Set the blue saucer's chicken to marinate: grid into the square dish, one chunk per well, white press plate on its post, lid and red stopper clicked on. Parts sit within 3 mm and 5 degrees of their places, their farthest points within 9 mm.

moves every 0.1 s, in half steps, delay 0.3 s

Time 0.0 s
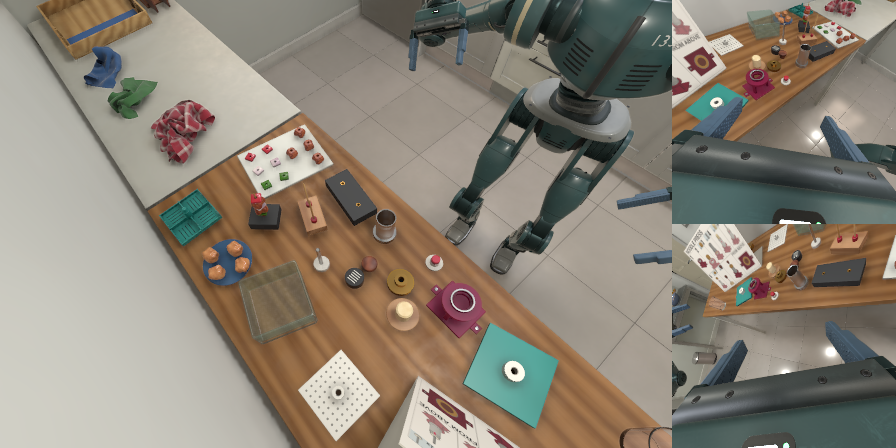C560 R551643437489561422420541544110e569671520 L623648323417555511520510598110e723666335

hold
B502499500
B506495501
B512491501
B519486501
B525481502
B530476503
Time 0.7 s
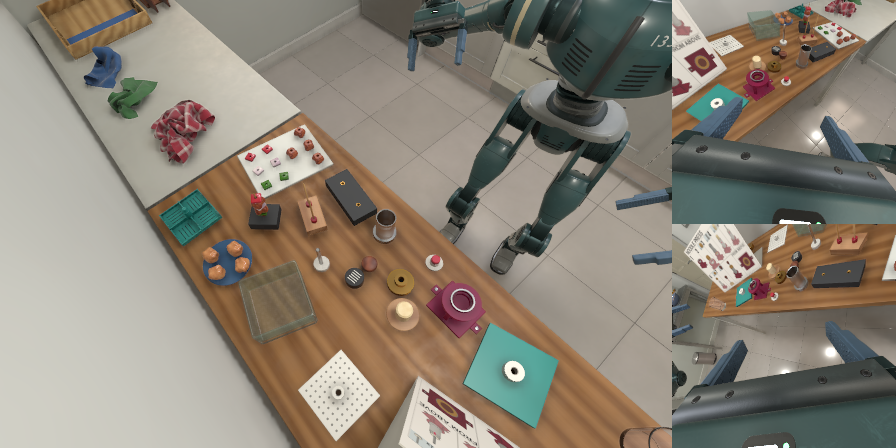C560 R549643436489561422420541543110e567671519 L622648323417555511520510598110e722666335

B536473503
B540470503
B544467504
B546465504
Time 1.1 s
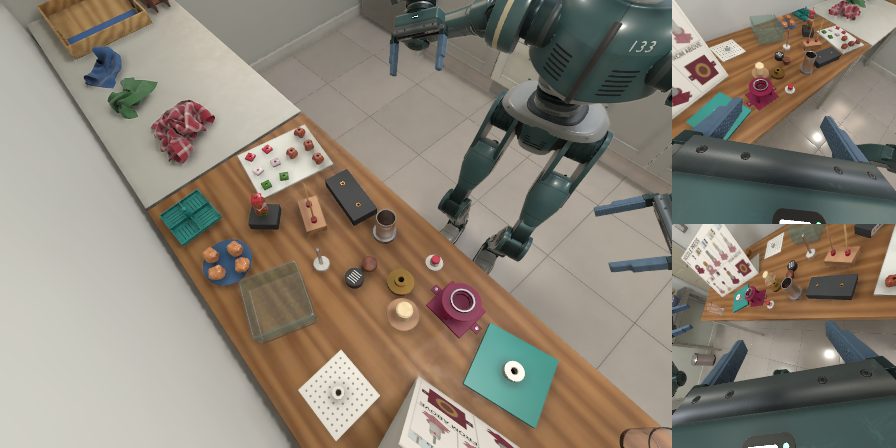C560 R536643433490561422420541543110e555671516 L609648319417555511519510598110e711666333

B549463504
B550462504
B551461504
B551461504
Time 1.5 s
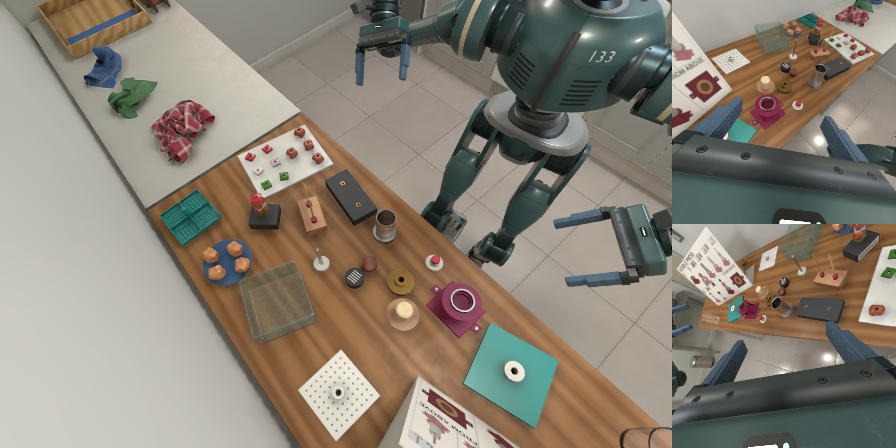C560 R513643425490561422419541542110e533671509 L588648313417555510518510598110e691666328

B551462504
B550463504
B547465504
B542468504
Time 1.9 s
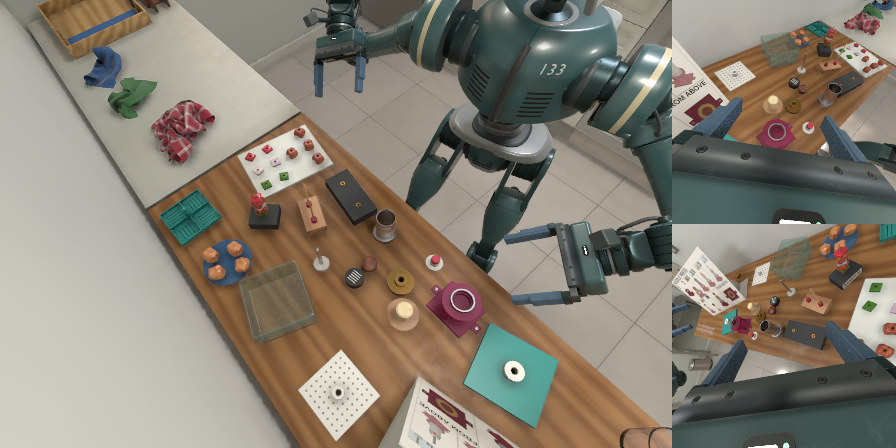C560 R487643417491561422419541541110e506671502 L563648306417555509517510598110e666666321

B539470504
B534474503
B529478502
B524482502
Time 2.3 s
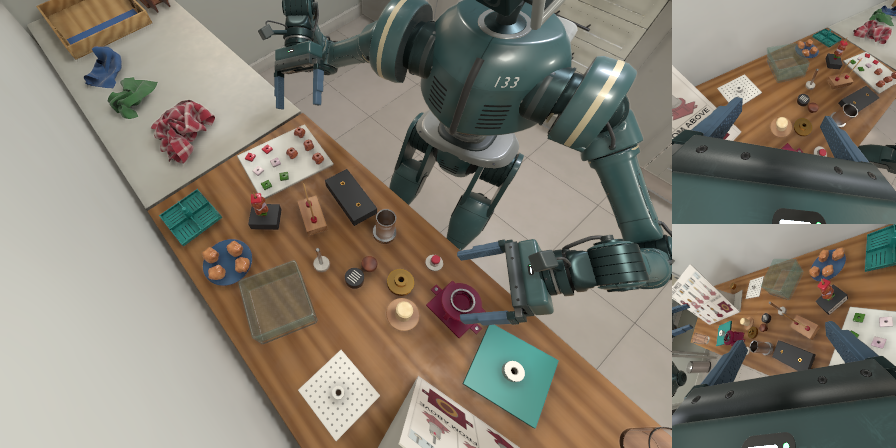C560 R464643409492561421418541540110e481671494 L541648299417555508516510598110e644666315

B518486502
B512491501
B506496500
hold
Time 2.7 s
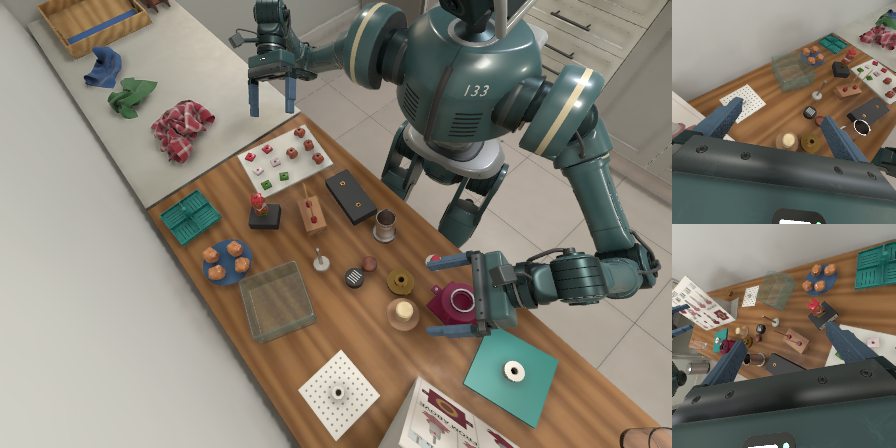C560 R450643404493561421418541540110e466671488 L528648294417555507515509598110e629666311

hold
hold
hold
hold
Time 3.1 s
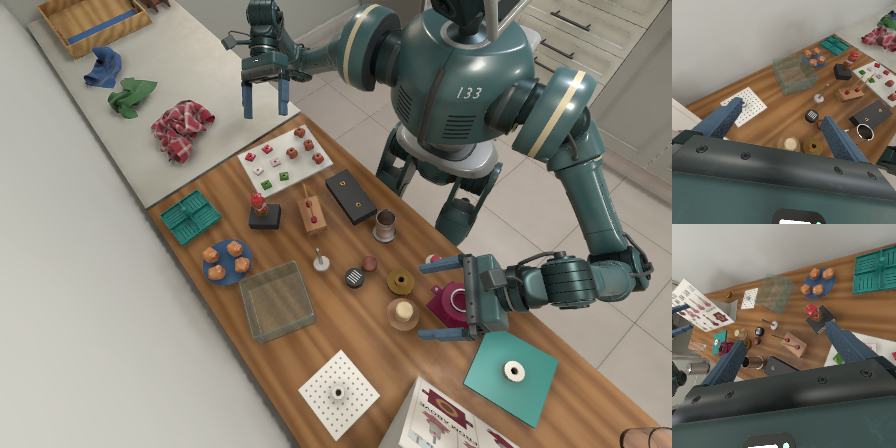C560 R448643403493561421418541540110e461671487 L526648293417555507515510598110e625666310

hold
R498500496
R495500492499500497500
R493500489499500495500e492502490
R490500485499500495500e489504484
R489502479499502495500e485502482
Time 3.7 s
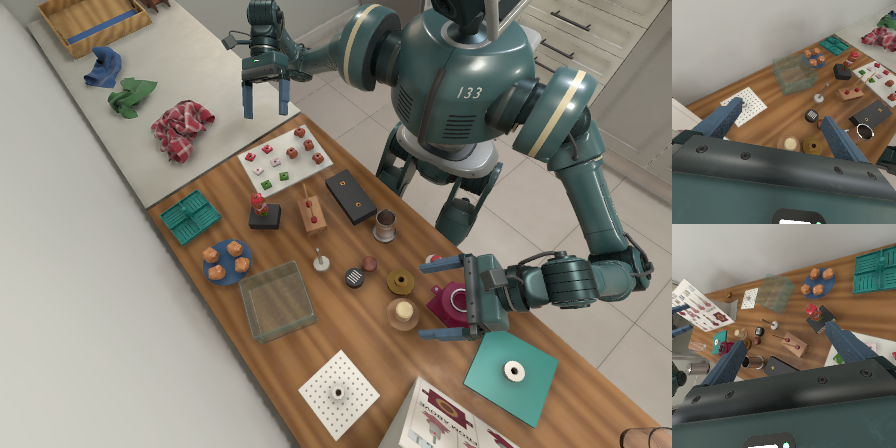C560 R448643403493561421418541540110e461671487 L526648293417555507515510598110e625666310

R488504474500502493500e482498483
R485504470499502490500e480498479
R483504466499502490500e478496475
R482506464502502489500e476496474
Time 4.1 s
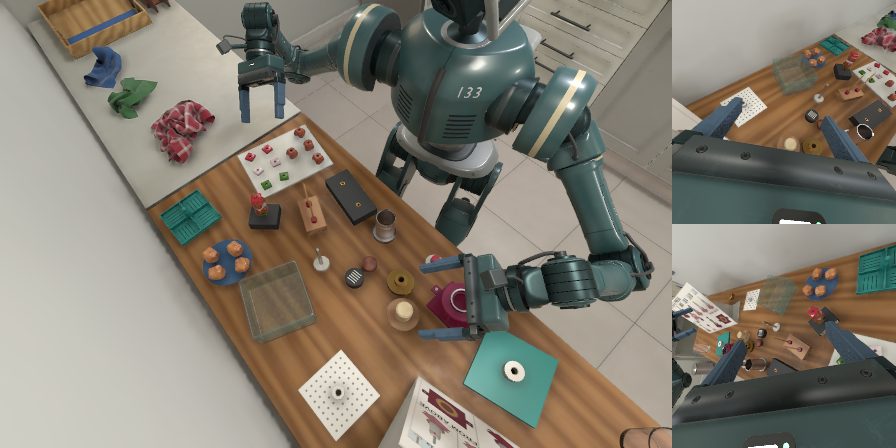C560 R446644400495561421420545540110e459671484 L526648293417555507515510598110e625665310

R480510460503502490500e474492473
R479512457503504490500e473492470
R478514454505504491500e472490469
R476516451506506490500e471486466
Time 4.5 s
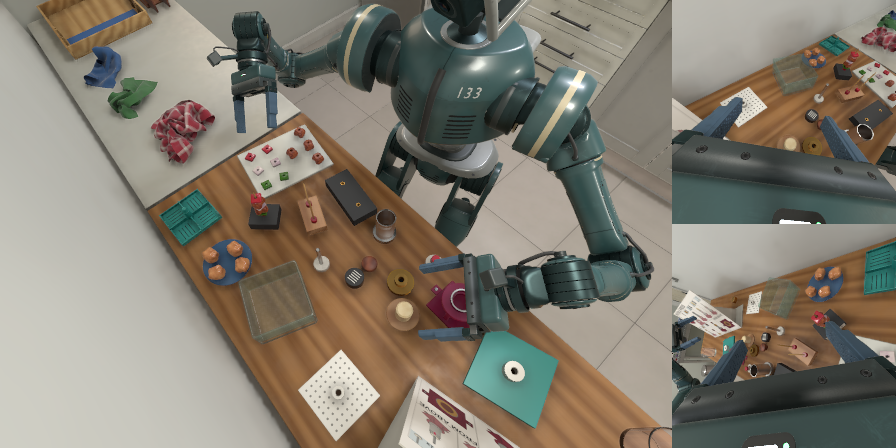C560 R442645393498561421424550541110e455671480 L526648293417555507515510598110e625665310

R474518450508508491500e472482469
R474522450511508493500e471480471
R473526451512510495500e472478469
R469530454512512495500e475478471
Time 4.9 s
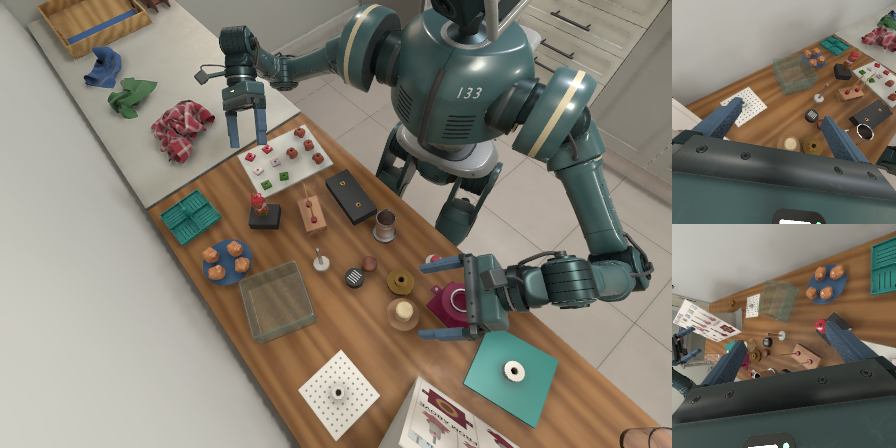C560 R438648383501565424429554545110e449668473 L526648293417555507515510598110e625666310

R467532457514514497500e476474474
R462534461516514500500e476470474
R460536465517516503500e477468477
R456538472516518505500e480468479
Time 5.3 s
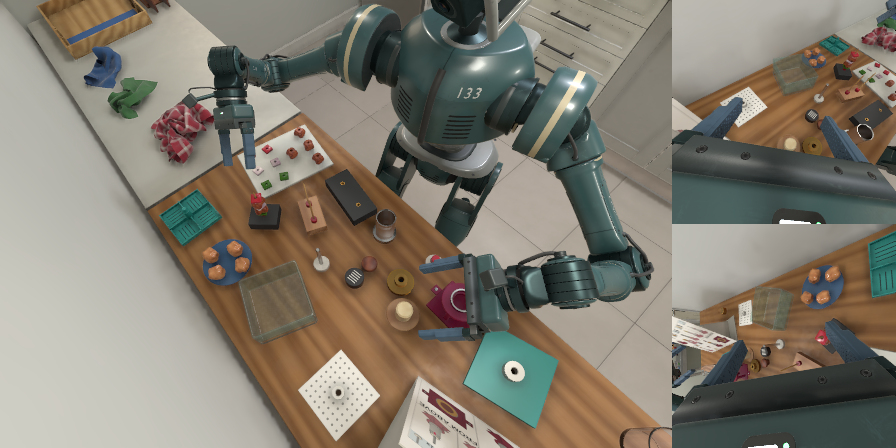C560 R432654373499571430434552554110e443663467 L526648293417555507515510598110e625666310

R451538480518520506500e481468484
R447538487516520507500e483466485
R443536494517522510500e484464488
R442536500517522510500e487466490
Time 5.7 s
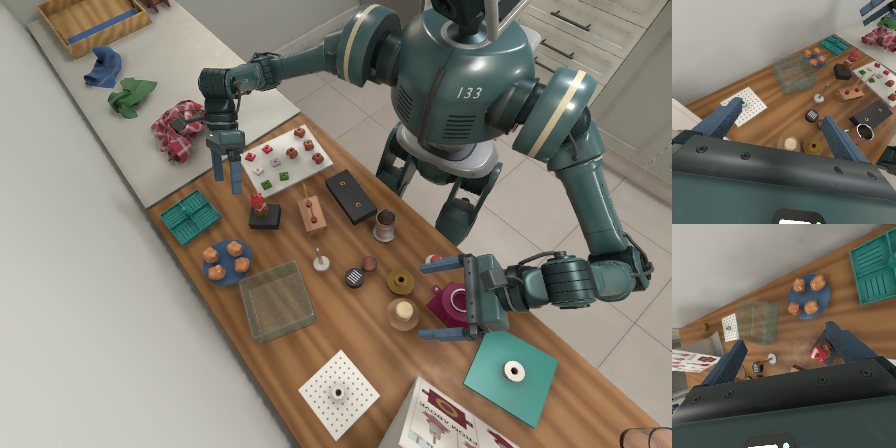C560 R424661365491579440440544567110e438657462 L526648293417555507515510598110e625666310

R439532508516522512500e489464496
R440530515516522512500e490468497
R437526523515522514500e492472498
R438522526513520513500e494472499
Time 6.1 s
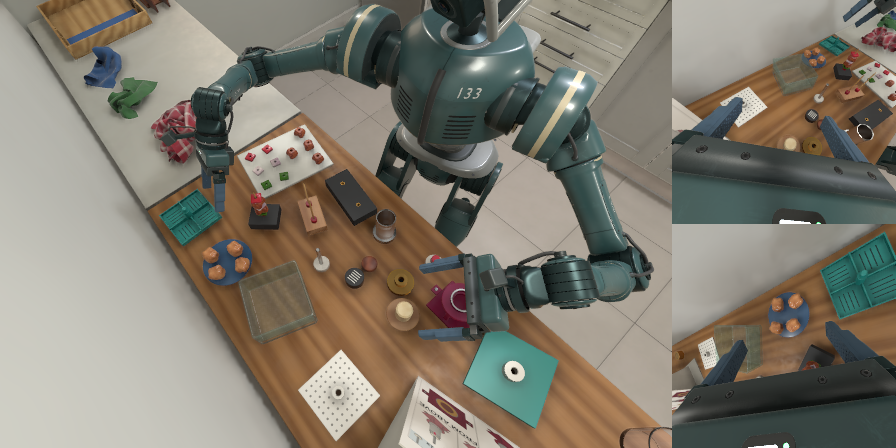C560 R413669364477585453449531580110e435650459 L526648293417555507515509598110e625666310

R439520529513520513500e496476500
R442516531511518513500e496474502
R448514532511518513500e497476505
R453510532509516512500e498482503
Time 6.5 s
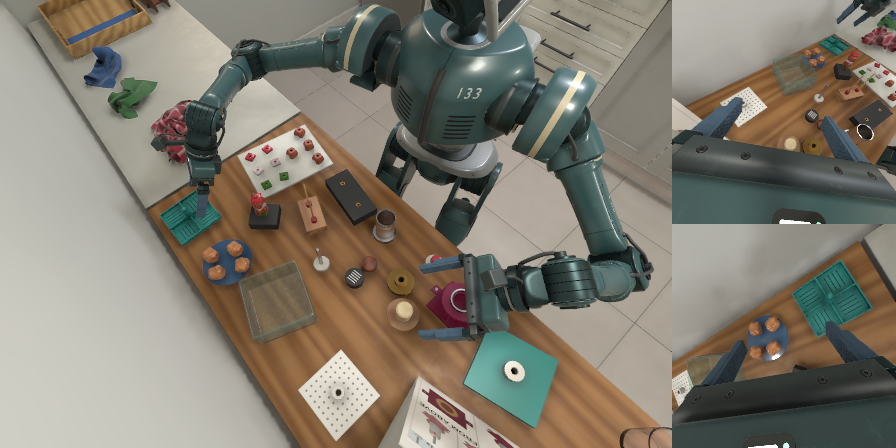C560 R400675368463587467460517590110e433644458 L526648293417555507515510598110e625666310

R458508528508514510500e499488502
R462506529507512509500e499488502
R469504525507510509500e499488502
R476502521506508506500e499490502
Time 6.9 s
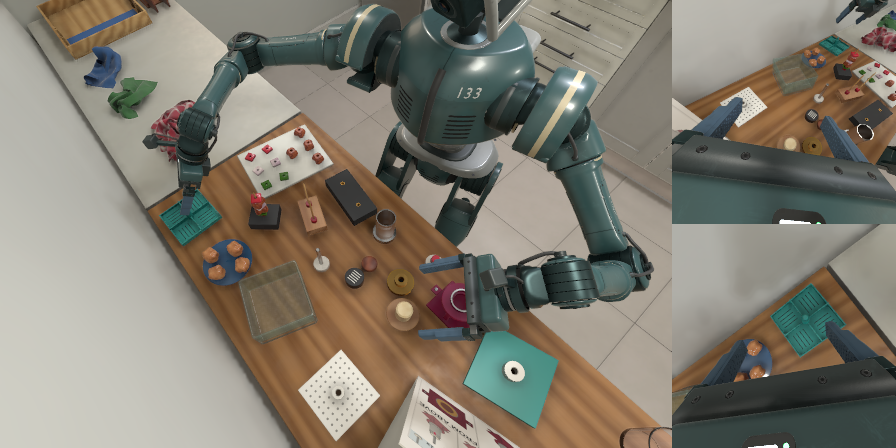C560 R389678374451585479470506595110e432639459 L526648293417555507515510598110e625666310

R482502515504506505500e499490502
R489502510e501498503
R495500504e500498500
hold
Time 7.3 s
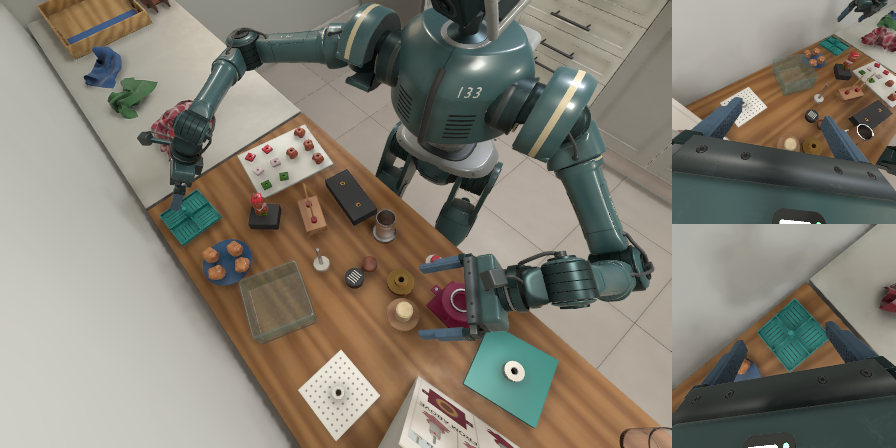C560 R382679379445583487477500597110e432637459 L526648293417555507515510598110e625666310

hold
hold
hold
R500514500500500500460
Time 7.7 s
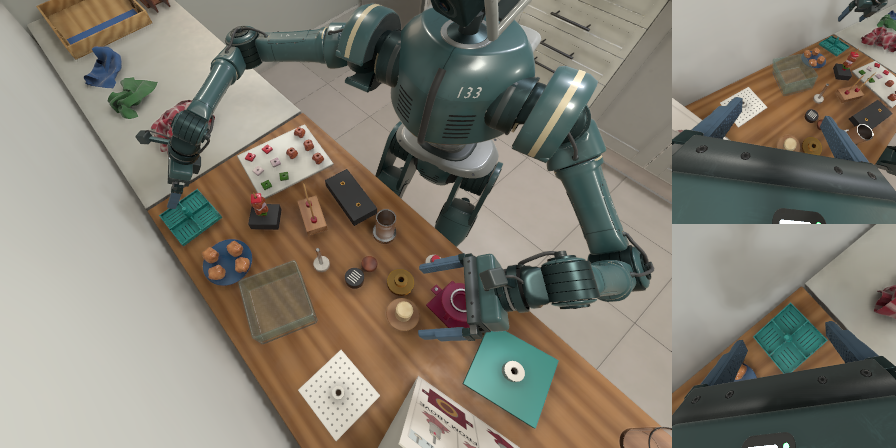C560 R380679381444582489479499598110e432636459 L526648293417555507515510598110e625665310

R501528498500500500460
R501538498500500500460
R501538498500500500460
R501540498500500500460
R502542497500500500460
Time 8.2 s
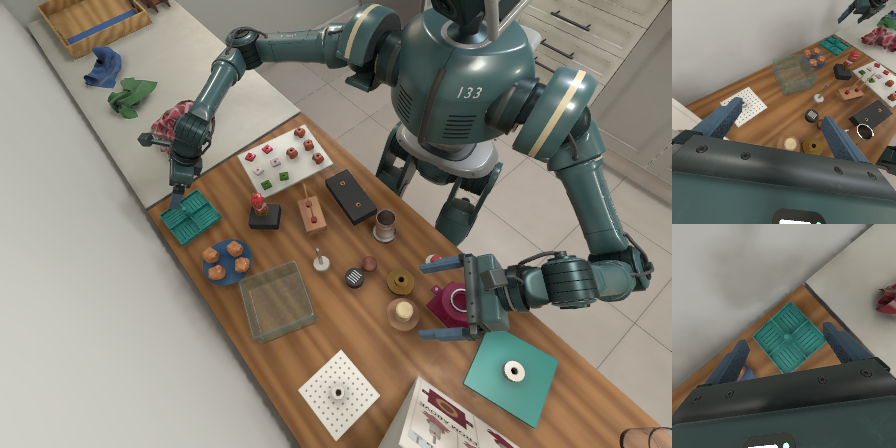C560 R380683380444582488479499598094e432637459 L526648293417555507515510598110e625666310

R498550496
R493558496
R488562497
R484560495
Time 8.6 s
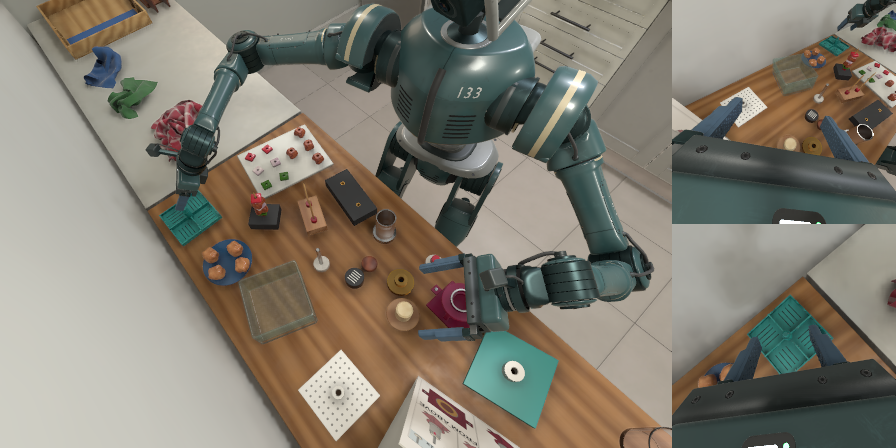C560 R381690380444582489479499598063e432639459 L526648293417555507515510598110e625666310

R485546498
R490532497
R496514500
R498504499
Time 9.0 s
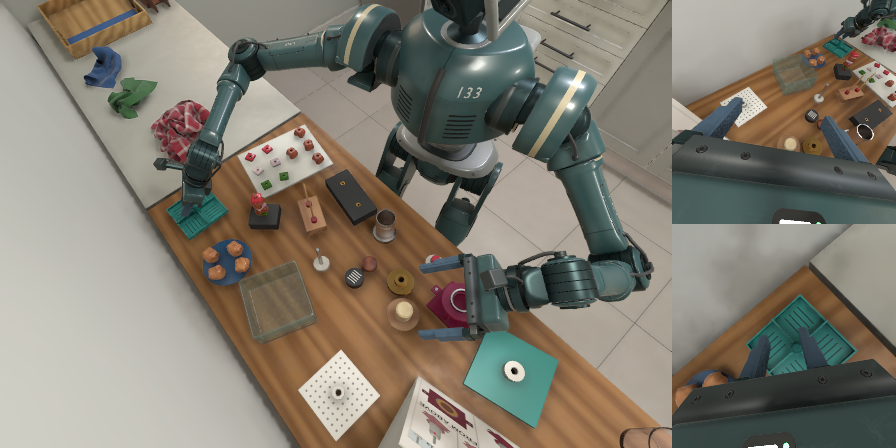C560 R378702379444582489479499598041e433643456 L526648293417555507515510598110e625666310

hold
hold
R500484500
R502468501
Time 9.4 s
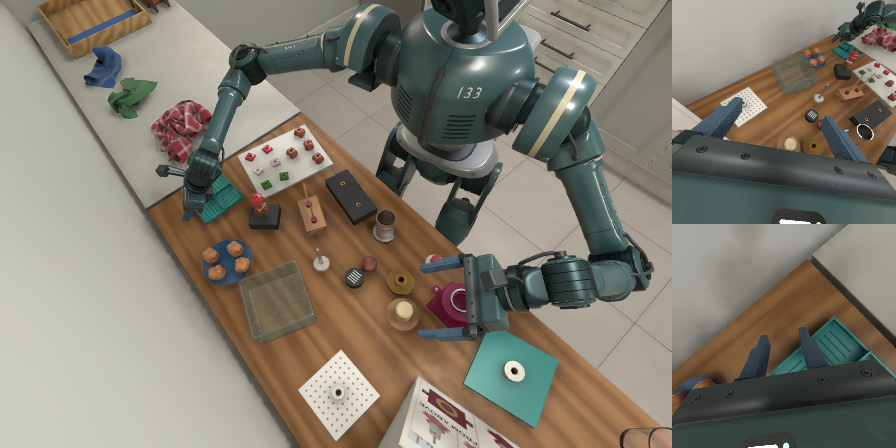C560 R377707379444582489479499598041e433645455 L526648293417555507515510598110e625666310

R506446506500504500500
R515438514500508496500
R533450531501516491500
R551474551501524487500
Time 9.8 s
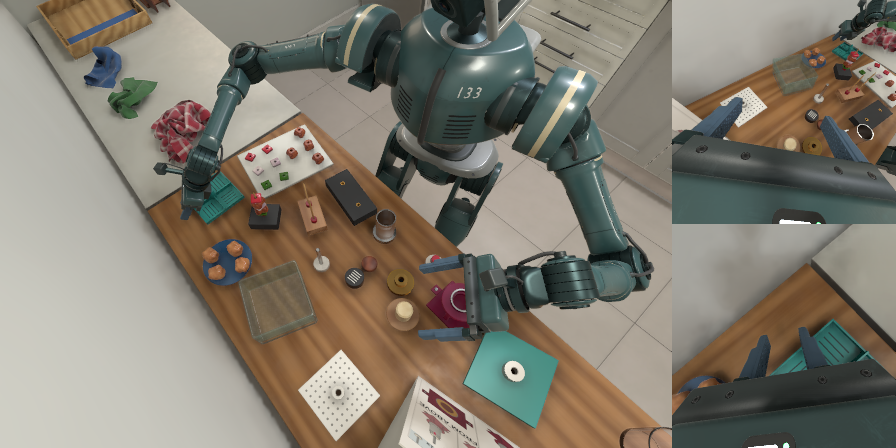C560 R377703379444582488479499598041e433644455 L526648293417555507515510598110e625666310

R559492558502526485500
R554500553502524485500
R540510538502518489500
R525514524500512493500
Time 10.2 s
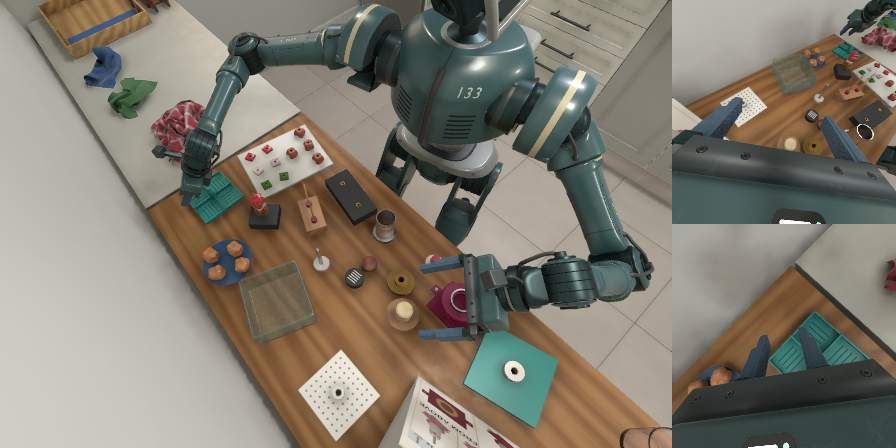C560 R383694385447585495489500599041e433640460 L526648293417555507515510598110e625666310

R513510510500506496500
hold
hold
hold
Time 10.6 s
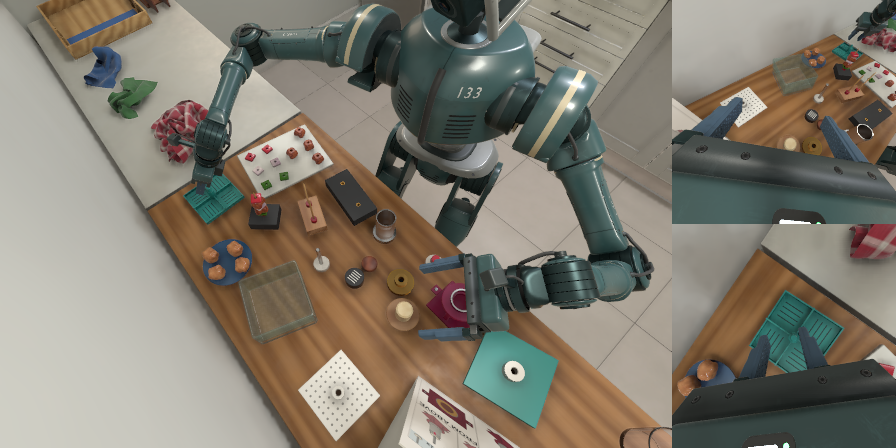C560 R392695393454589501502500600041e434638466 L526648293417555507515510598110e625666310

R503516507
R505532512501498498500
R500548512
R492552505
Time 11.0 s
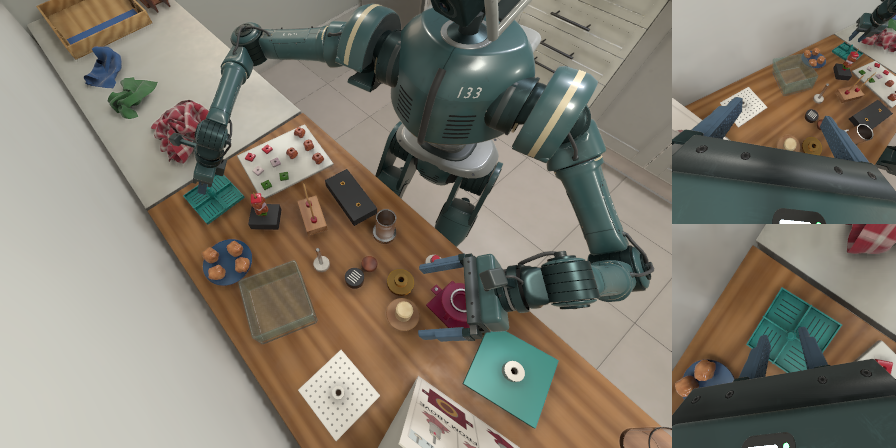C560 R392695394454589502504499600041e434638466 L526648293417555507515510598110e625666310

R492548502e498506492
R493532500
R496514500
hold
